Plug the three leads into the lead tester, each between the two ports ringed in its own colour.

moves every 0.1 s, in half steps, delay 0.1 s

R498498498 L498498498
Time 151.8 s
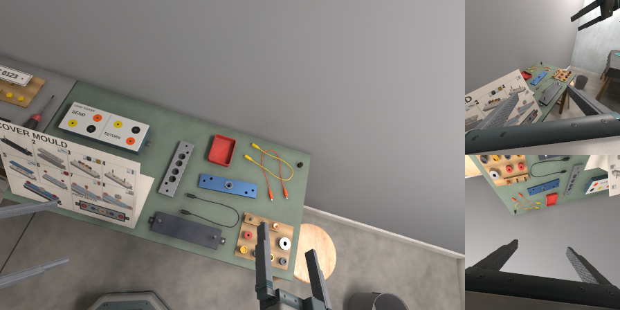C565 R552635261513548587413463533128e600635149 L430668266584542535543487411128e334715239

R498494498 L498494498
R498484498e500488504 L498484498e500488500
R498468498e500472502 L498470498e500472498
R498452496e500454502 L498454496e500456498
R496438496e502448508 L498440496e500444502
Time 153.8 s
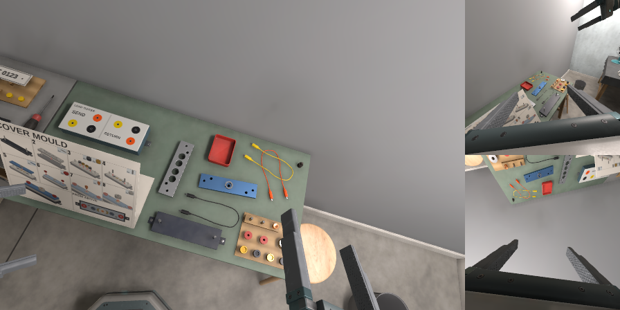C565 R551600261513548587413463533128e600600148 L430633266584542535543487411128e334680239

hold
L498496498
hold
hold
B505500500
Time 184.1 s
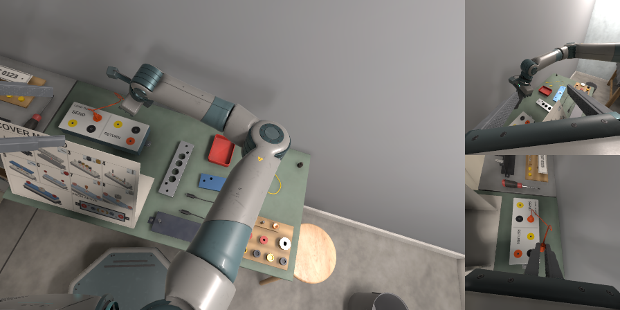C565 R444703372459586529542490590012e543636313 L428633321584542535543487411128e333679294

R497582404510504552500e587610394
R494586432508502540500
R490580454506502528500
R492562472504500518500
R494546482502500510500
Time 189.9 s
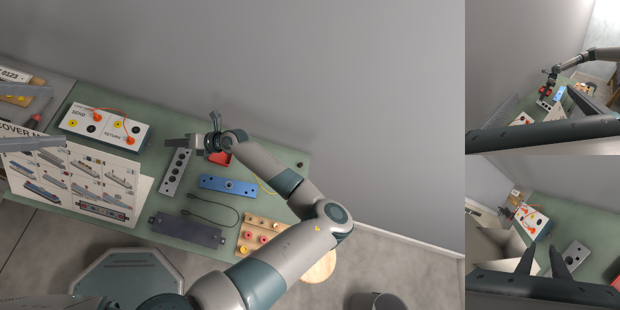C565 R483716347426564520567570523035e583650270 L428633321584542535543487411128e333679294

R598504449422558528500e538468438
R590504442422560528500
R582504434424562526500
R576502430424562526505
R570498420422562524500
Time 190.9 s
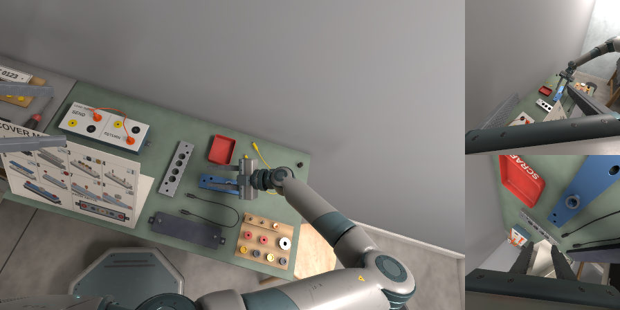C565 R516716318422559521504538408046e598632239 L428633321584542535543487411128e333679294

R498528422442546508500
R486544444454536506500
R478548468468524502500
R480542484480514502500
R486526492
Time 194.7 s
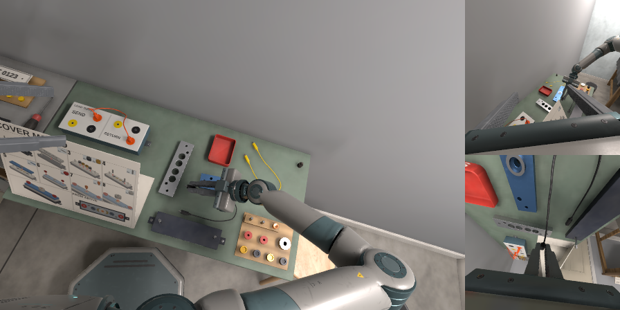C565 R501715310426564520478505403012e598630239 L428633321584542535543487411128e333679294

R494340504508492498500
R494340502508492500500
R494340502508492500500
R494340504508492498500
R492340508508490498500
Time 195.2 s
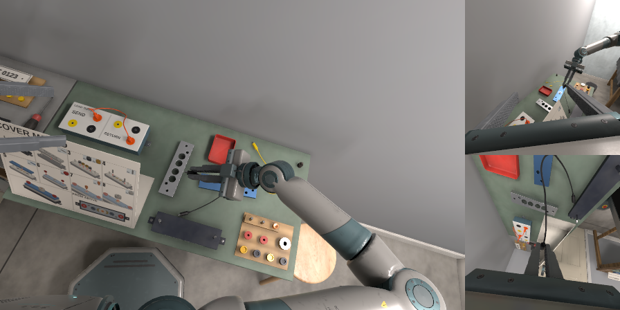C565 R500681311426564520483511402012e600620231 L428633321584542535543487411128e333679294

R490340512510488496500
R486340514512486498500
R480342520516484496500
R476346528518482494500e488488580 Le502500500
R464352542524474492500e477482610
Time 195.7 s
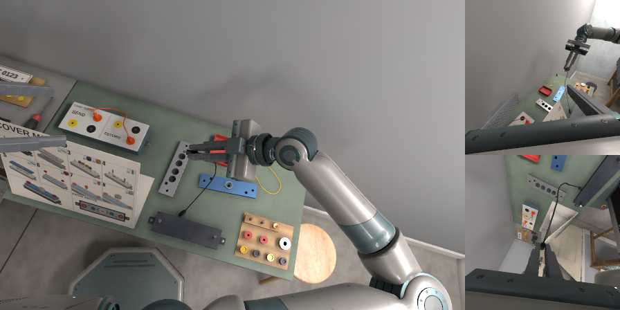C565 R499648314426565519492519402012e600617235 L428633321584542535543487411128e333679294

R454364560532468490500
R438396586542456486500
R427434608552446482500
R423472624560436480500
R429496634564432480500
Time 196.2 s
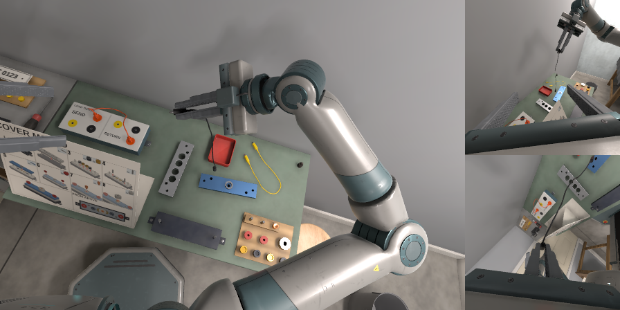C565 R489623328427567515519541411012e592614263 L428633321584542535544487411128e333679294

R439514632564432482500
R449522624560436484500
R459526608552446486500e423514594
R470524590544454488500e438512572
R480520566534466492500e452510552
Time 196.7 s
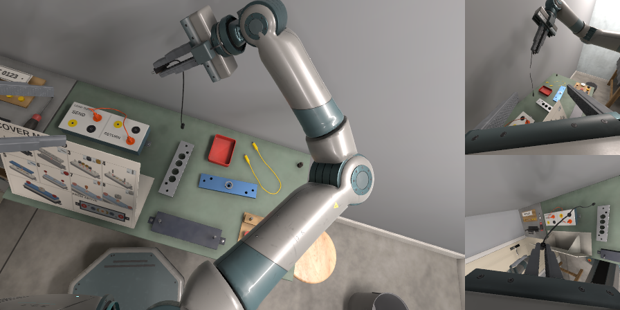C565 R476625355429570510559567455012e574616291 L428633322584542535544487411128e333679294

R486514544524476494500e466508536
R492510524e480508520
R496504510506494498500e488504512
Re494502506
R500498498502500500500
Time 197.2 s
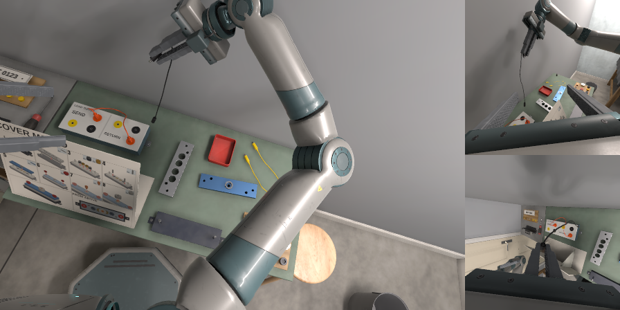C565 R473628365430571509568570477012e567617298 L428633321584542535543487411128e333679294

hold
hold
hold
R498498498
R498508498502496500500
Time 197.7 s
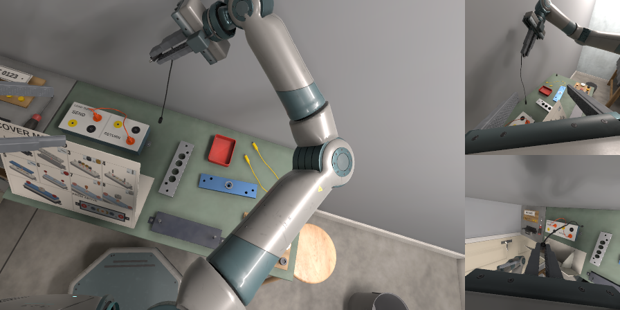C565 R474628365430571510568570478012e568617297 L428633321584542535543487411128e333679294

R500526496508490498500
R500554494518478496500
R504584492528468494500
R504614490536456492500
R506638486542448490500e508570484
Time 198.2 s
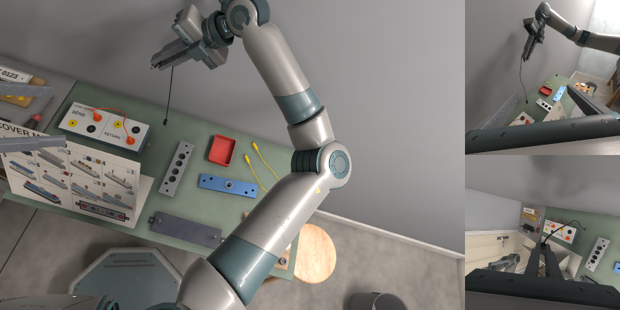C565 R474636364430571508571570491012e568622297 L428633321584542535543487411128e333679294

R500652488548440490500e502574486
R490658488550436490500
R466652490552434490500
R438644494554432490500
R408626497552434492500
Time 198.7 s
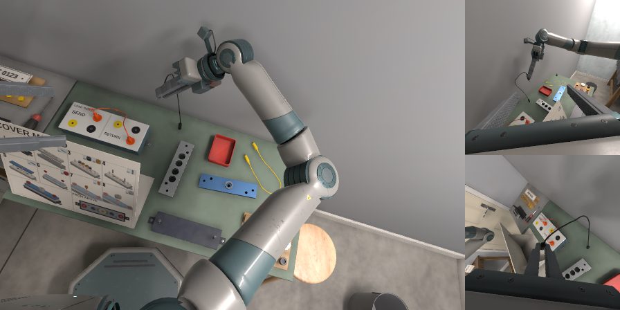C565 R473667362432573503567560543012e568638294 L428633321584542535543487411128e333679294

R382604501548438494500
R366586503544442494500e408550557
R356572505542446496500e398542559
R354564505542448496500e392536559
R352562505540448498500e382538555
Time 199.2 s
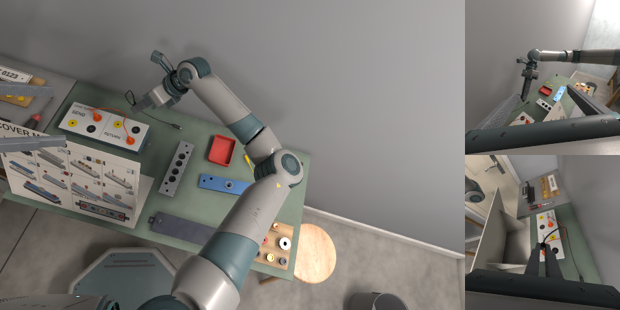C565 R450690363435576499539535585012e552651303 L428633321584542535543487411128e333679294

R352564505538450498500e378536549
R354568507538450500500
R366578505534456498500
R388590503528462500500
R416594500520474500500
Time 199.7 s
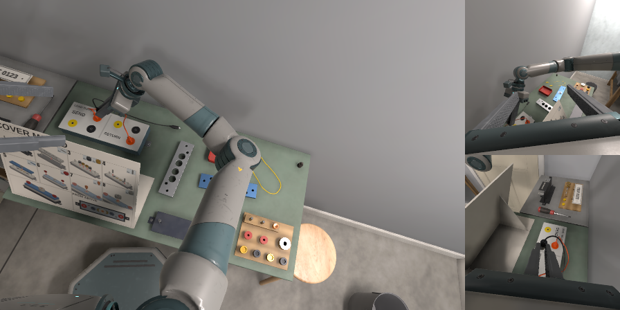C565 R419704365436577495504510599012e527658313 L428633321584542535543487411128e333679294

R446592500514484500500
R468580498
R486560498
R494540498
hold
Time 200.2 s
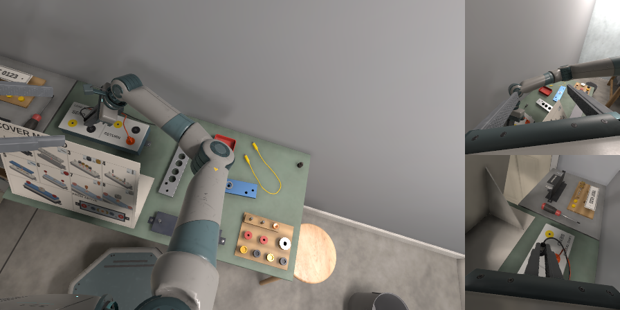C565 R406722365437578494491500600012e514667313 L428633321584542535543487411128e333679294

hold
hold
hold
hold
hold
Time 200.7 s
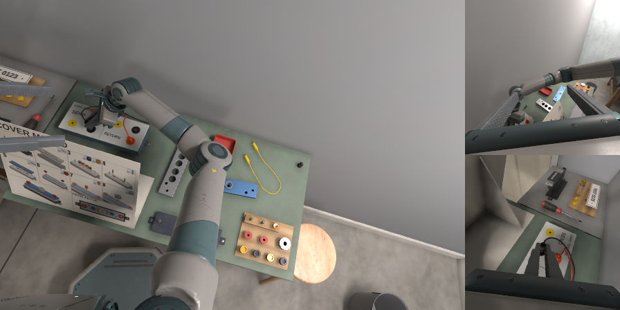C565 R406725365437578495492500600012e513668312 L428633321584542535543487411128e333679294

R504496498
hold
hold
hold
hold
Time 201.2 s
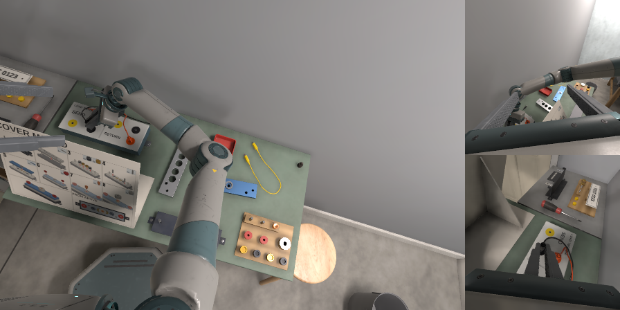C565 R406725365437578495492500600012e513668312 L428633321584542535543487411128e333679294

R500502498
R500506496
R500510496
R502512496
R502512498
R502512498
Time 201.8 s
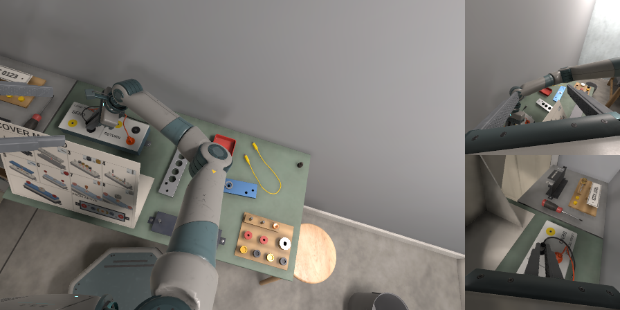C565 R406727365437578495492500600012e513669312 L428633321584542535543487411128e333679294

R500512498
R500512498e494500502
R500514498
R500514498
R500518498
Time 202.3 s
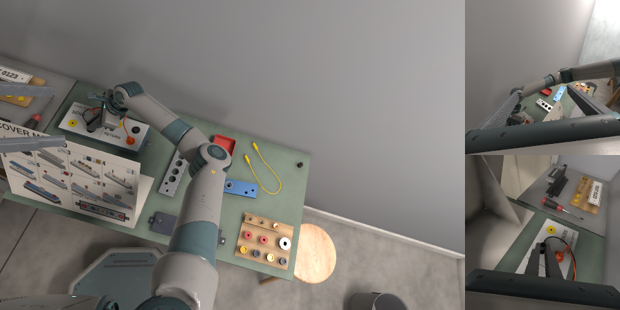C565 R407729365437577495492500600012e513670312 L428633321584542535543487411128e333679294

R500520498
R500522498
R500522498
R500526498
R500530498
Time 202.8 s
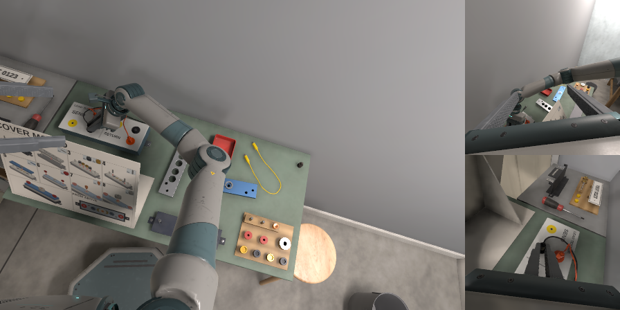C565 R407731365436577495491500600012e512671311 L428633321584542535543487411128e333679294

R500536498
R500500500500500500500
R500500500500500496500
hold
hold
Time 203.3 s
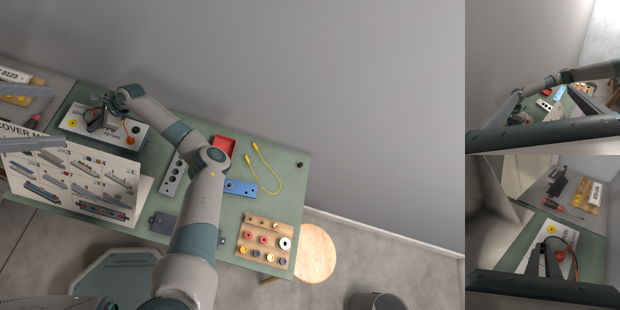C565 R406731365436576494491500600012e512671311 L428633322584542535543487411128e333680294

hold
hold
R500498498500500500500
hold
hold
hold
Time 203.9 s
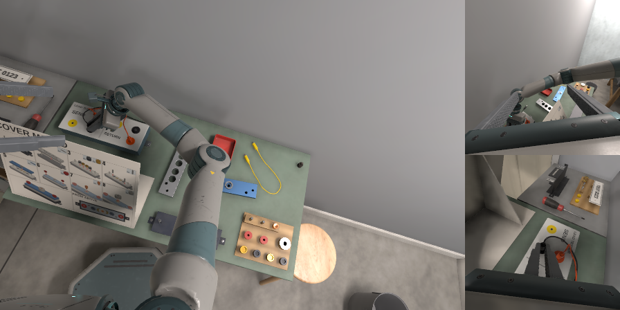C565 R406731365437577494491500600012e512671311 L428633321584542535543487411128e333679294

R500498498500500500514
R502498498
R502500498500502498500
hold
hold
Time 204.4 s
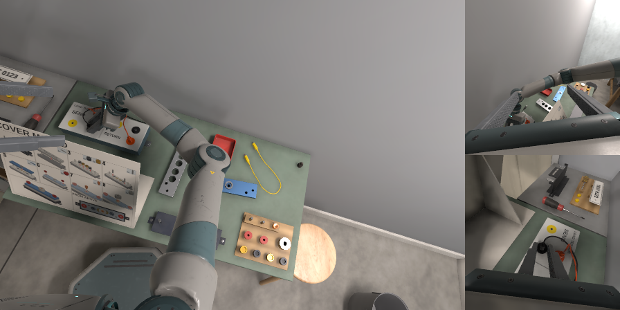C565 R406731365437577494491501600026e512671311 L428633321584542535543487411128e333679294

hold
R502498498
R508488498502500496500
R516472498502500488500
R532446500504500476500
R548420502504498462504
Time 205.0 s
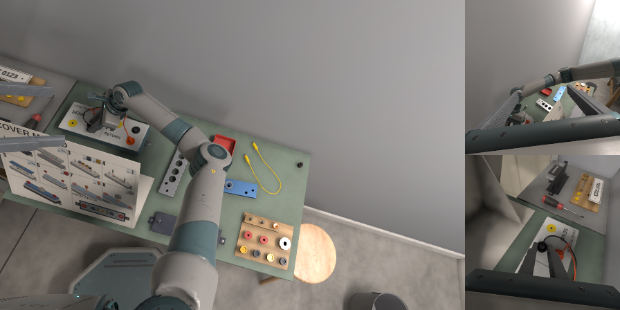C565 R408729365440580495492500600026e513669312 L428633321584542535543487411128e333679294

R566406508504498448500
R580402512506500436505
R592420517506500428500
R598444523506500424505
R602474527506500422500e428410532
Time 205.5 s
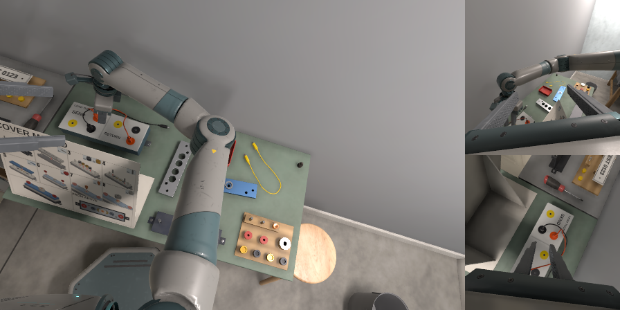C565 R423711367476597499491499600040e512648321 L428633321584542535543487411128e333679294

R604494529506500422504
R608504529506500422500
R606506529506498422504
R600514527506498426500
R592524523506500430500
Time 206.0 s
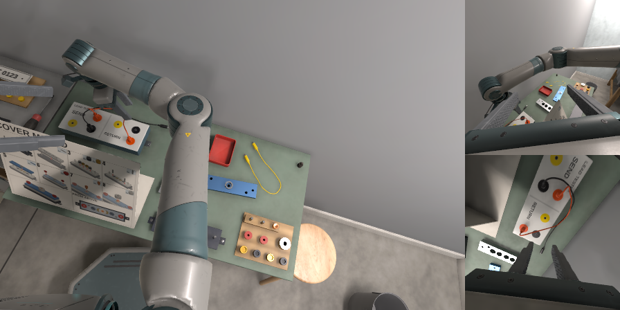C565 R444711374530595504490499600048e497635326 L428633321584542535543487411128e333679294

R576540516504500440500
R558556510504500452500
R540558504502498466500
R526550500502498478503
R516532498502498488500
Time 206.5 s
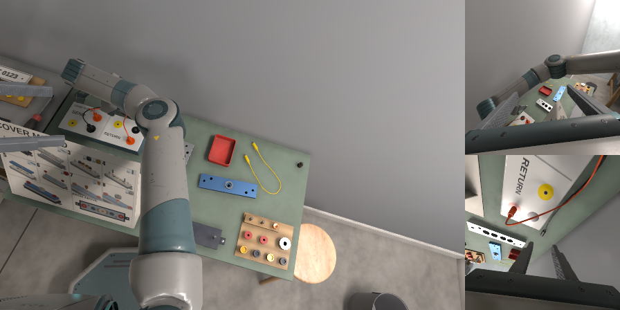C565 R457720377563578506490500599049e481640324 L428633321584542535543487411128e333679294

hold
hold
hold
hold
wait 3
R510508496500492500496
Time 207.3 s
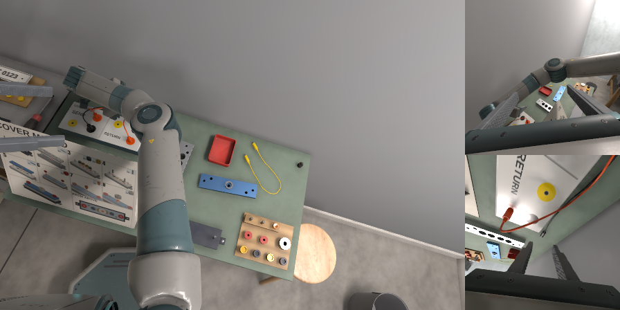C565 R458723378565575507489500599051e478643323 L428633321584542535543487411128e333679294

R518522496500480502490e532502504
R534546498500468502500e554508504
R544562500500462502496
R548570502498470500500
R542566504
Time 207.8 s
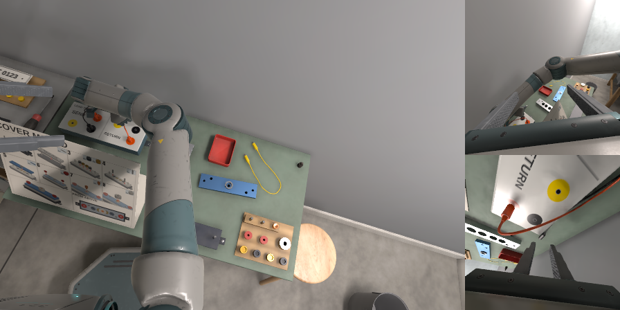C565 R463730378563576517475500597037e486644324 L428633321584542535543487411128e333679294

R532554506
R524544506
R518532504
R514522502
hold
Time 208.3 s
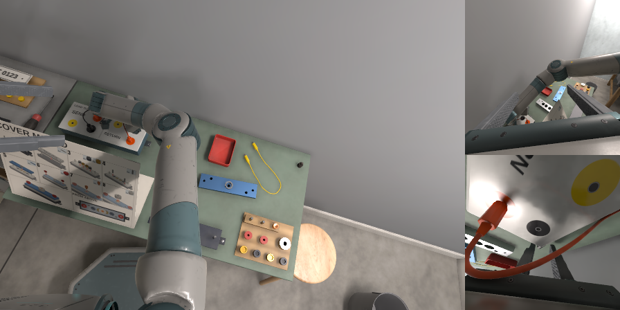C565 R469741379562576521468501595037e490650322 L428633321584542535543487411128e333679294

R504504498
hold
R502500498500500500463
hold
hold
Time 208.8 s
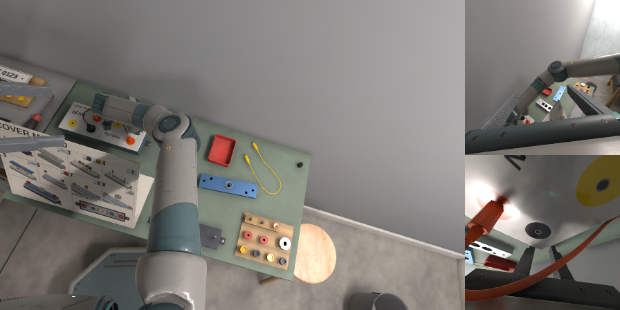C565 R470743380562576521468500595023e490651322 L428633321584542535543487411128e333679294

hold
hold
hold
R500482498504500506500
R494462500506504512500
R486428504512508522500
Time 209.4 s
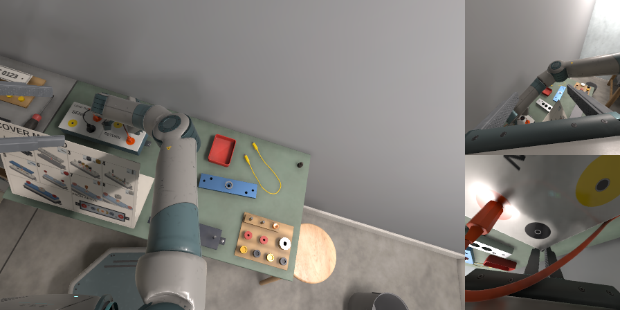C565 R470743379562576521467500595013e490651322 L428633321584542535543487411128e333679294

R476402506516512532500e570432514
R460378510522516544500e580418514
R444364516526520554500e582422508
R420366522528526562500e568440502
R402376527528528570500e556460498
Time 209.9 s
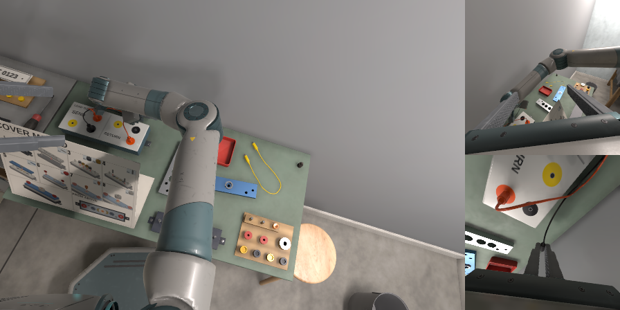C565 R464723381544586527478481596013e505637325 L428633321584542535543487411128e333679294

R382400533526530574500e536484496
R374422535524532576500e524506494
R382446525518532578500e526530490
R404464511516532580500e548552480
R444482486512532582500e590570462
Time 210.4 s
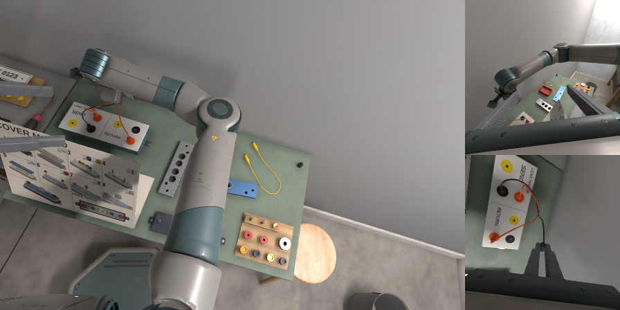C565 R440703388504593538515462591013e514633324 L428633321584542535543487411128e333679294

R486498460508532582500
R532518432504530580500
R560540414502526578500
R568566410498520568500
R558584418498516558500
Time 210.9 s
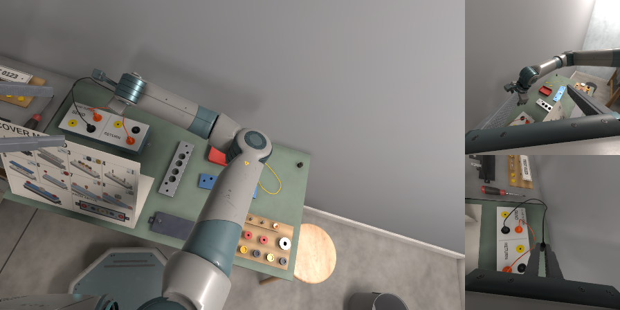C565 R437703380463580546554478581013e539651311 L428633321584542535543487411128e333679294

R538590438498510542500
R522586456498508530500
R510568472498504518500
R504552482498502510500
R502528490
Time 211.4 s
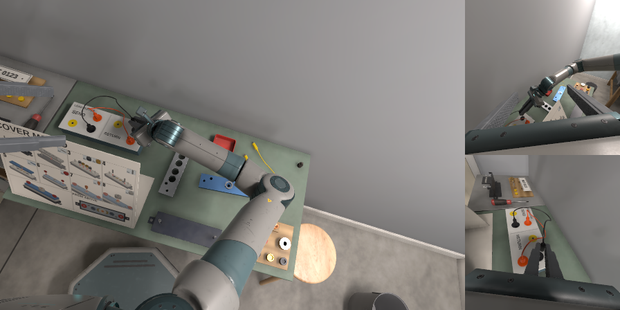C565 R446720368443566549564499577013e556669291 L428633321584542535543487411128e333679294

R500512494500500502500
hold
hold
hold
hold
